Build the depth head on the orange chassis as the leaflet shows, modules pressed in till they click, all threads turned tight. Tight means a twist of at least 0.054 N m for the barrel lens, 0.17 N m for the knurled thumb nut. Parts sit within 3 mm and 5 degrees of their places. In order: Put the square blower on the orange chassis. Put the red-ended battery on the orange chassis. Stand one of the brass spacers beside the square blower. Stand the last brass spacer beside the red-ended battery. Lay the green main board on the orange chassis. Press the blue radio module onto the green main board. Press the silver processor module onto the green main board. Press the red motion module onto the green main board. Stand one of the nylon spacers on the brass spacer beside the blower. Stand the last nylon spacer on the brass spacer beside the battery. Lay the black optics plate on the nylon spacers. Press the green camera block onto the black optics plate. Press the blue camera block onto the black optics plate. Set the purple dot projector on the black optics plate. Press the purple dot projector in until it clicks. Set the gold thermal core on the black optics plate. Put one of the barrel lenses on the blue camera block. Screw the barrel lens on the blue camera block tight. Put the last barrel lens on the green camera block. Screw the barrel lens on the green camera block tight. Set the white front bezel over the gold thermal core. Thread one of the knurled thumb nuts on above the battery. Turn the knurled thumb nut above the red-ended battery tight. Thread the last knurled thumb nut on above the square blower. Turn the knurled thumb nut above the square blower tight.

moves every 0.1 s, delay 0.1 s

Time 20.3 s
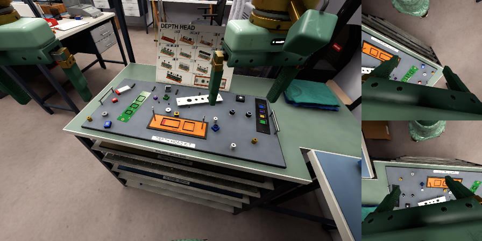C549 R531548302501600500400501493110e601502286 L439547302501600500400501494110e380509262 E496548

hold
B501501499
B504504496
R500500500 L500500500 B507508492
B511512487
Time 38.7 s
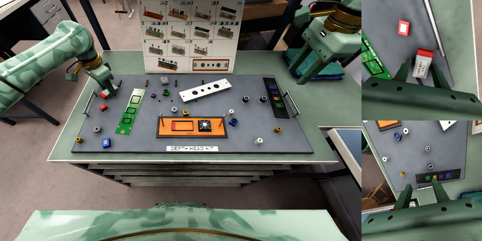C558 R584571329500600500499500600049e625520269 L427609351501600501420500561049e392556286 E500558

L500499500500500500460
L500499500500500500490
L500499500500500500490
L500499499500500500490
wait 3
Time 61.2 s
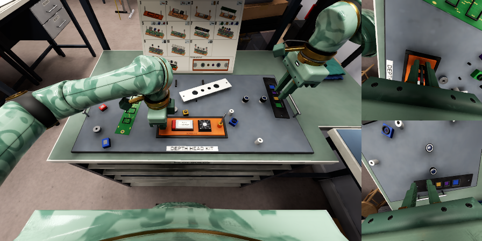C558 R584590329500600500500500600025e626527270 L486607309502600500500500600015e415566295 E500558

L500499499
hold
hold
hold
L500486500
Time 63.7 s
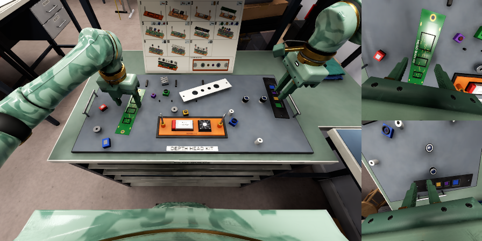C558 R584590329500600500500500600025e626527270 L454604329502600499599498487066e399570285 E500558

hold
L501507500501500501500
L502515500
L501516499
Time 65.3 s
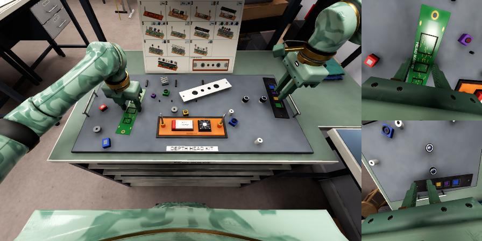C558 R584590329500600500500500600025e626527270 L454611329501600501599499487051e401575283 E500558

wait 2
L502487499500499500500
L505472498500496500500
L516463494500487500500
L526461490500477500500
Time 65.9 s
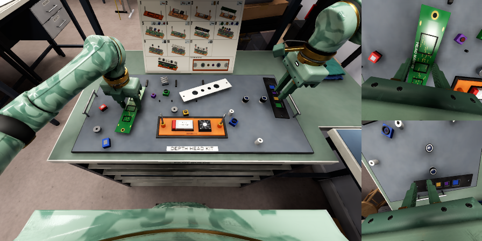C558 R584590329500600500500500600025e626527270 L455605329501600501599499489051e400570285 E500558

L532461488500472500500e511462523
L534465487499471499500
L532475488499473499500
L531483489500474499500
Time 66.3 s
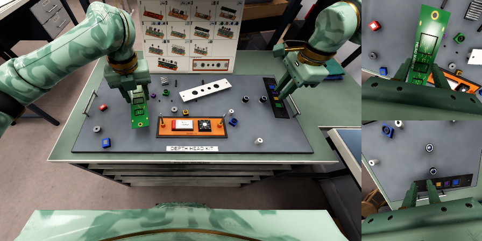C558 R584590329500600500500500600025e626527270 L468589324500600501596499527051e404554295 E500558

L528492490500477499500
L525497490500478500500
L524499491500479500500
L524499491500480499500
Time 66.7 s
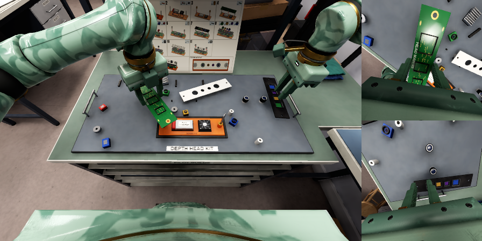C558 R584590329500600500500500600025e626527270 L479585320501600500583499556051e411545300 E500558

L524499491500480499500
L524499491500480500500e519494506
L524499491500480500500
L524500491500480499500
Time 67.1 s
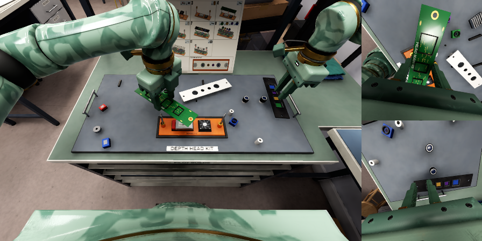C558 R584590329500600500500500600025e626527270 L490585316500600500559500581051e419541303 E500558

L523499492500480499500
L523499491500480500500
L523499490500480500500
L523499491500480499500
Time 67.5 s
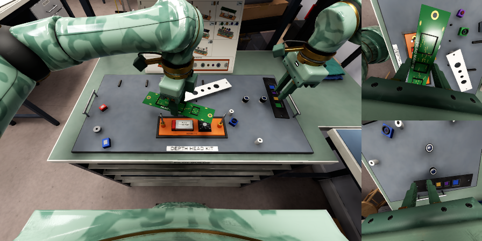C558 R584590329500600500500500600025e626527270 L501585312500600499531500595051e428537305 E500558

L522499492500481499500
L519500493500484500500
L511503495501491500500
L503507498
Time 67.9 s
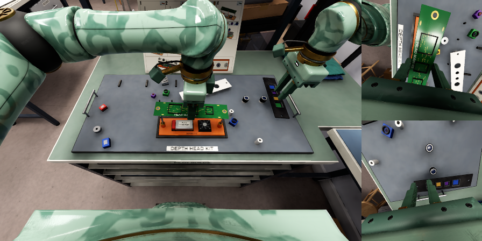C558 R584590329500600500500500600025e626527270 L510585309501600499503501600051e437533306 E500558

hold
L499502500
hold
hold
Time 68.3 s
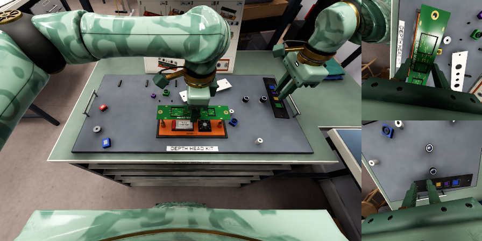C558 R584590329500600500500500600025e626527270 L511588308501600500501500600051e438534306 E500558

L500502499
L501505500500500499500e499509500
L501506500
L500505500
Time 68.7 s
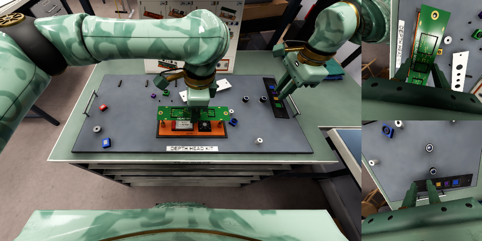C558 R584590329500600500500500600025e626527270 L511588308501600500501500600051e438536306 E500558

hold
L500501499
hold
hold
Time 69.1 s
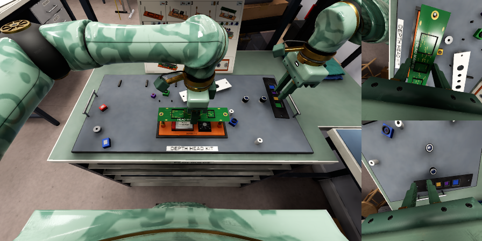C558 R584590329500600500500500600025e626527270 L511590308502600500501500600051e438537306 E500558

L499508500
L499518500
L500523499
L500523499
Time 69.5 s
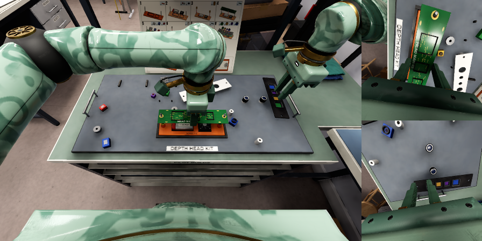C558 R584590329500600500500500600025e626527270 L511594308502600500501500600051e437540306 E500558

L500518499
L499511500
L499508500
L500506499
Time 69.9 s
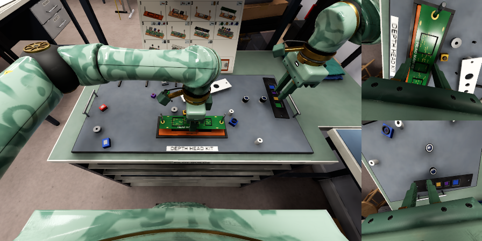C558 R584590329500600500500500600025e626527270 L511602308502600500501500600051e437546305 E500558

hold
L500501500
hold
hold
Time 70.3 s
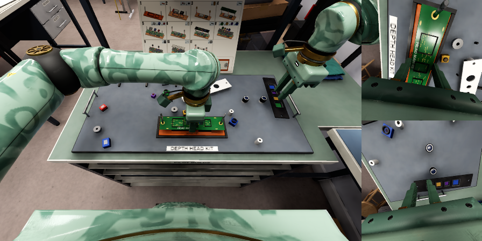C558 R584590329500600500500500600025e626527271 L511604308502600500501500600051e437547305 E500558

L500500500
L500499500501500500510
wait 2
L500499499
hold
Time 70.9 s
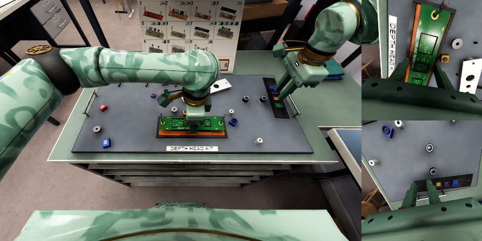C558 R584590329500600500500500600025e626527270 L511604308502600500501500600061e437547305 E500558

hold
L498487499500499500500
L492474498500499500483
L476469494500497500500e476479500
L460470490499495500500
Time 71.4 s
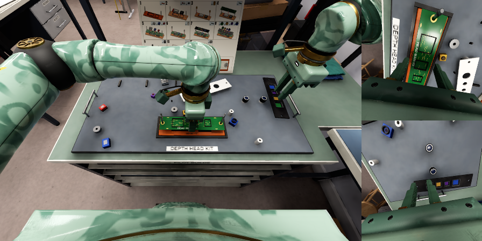C558 R584590329500600500500500600025e626527270 L510598308502600501500499600055e436542306 E500558

L449473488499493500500
L446479488499493500500
L444492487499493501500
L443505486499492501500e446504477
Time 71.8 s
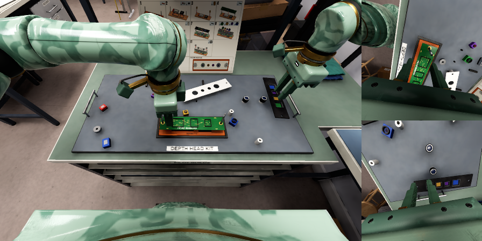C558 R584590329500600500500500600025e626527270 L490587304503600501491500600044e416534302 E500558

L444516486499492501500e448514473
L444522487499493501500e448517467
L444523487499493501500e449517460
L446523487499493501500
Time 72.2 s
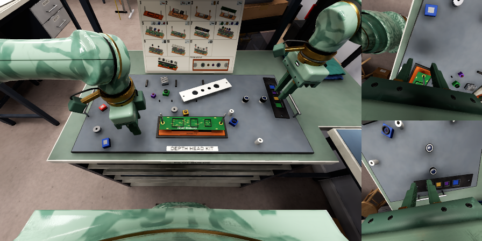C558 R584590329500600500500500600025e626527270 L469591299502600501482500598044e393538290 E500558

L452521487499494501500
L459518489500495501500
L469513492500496501500
L479508495500497501500
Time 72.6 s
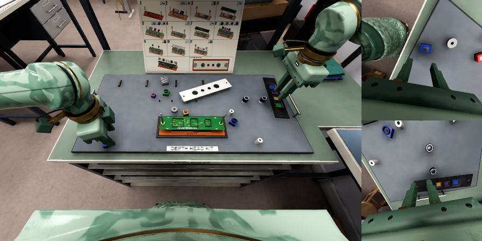C558 R584590329500600500500500600025e626527270 L445601294502600500471500596044e375543271 E500558

L490504497
L497501499
hold
hold
L500506500
